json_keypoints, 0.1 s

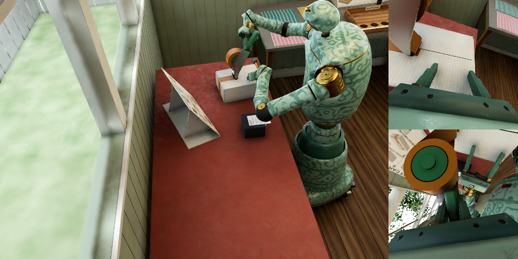R 454 -188 289, 2 89 -45, -79 -26 -55, 22. L 410 -155 120, 23 -73 -64, -95 -30 0, 72. Base. Camera 398 1533 1353, 18 -70 -70, -98 -14 -11
{"right": {"points": [451.4, -295.1, 342.9, 470.1, -182.3, 300.9, 437.0, -193.3, 277.6]}, "left": {"points": [381.9, -66.8, 196.5, 366.1, -168.7, 119.8, 453.5, -140.7, 119.6]}, "base": [0.0, 0.0, 0.000]}

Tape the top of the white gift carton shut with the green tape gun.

{"right": {"points": [453.6, -295.2, 340.0, 467.6, -183.9, 294.5, 442.1, -192.3, 277.3]}, "left": {"points": [383.5, -67.2, 192.8, 366.8, -168.4, 115.4, 454.1, -140.3, 114.2]}}
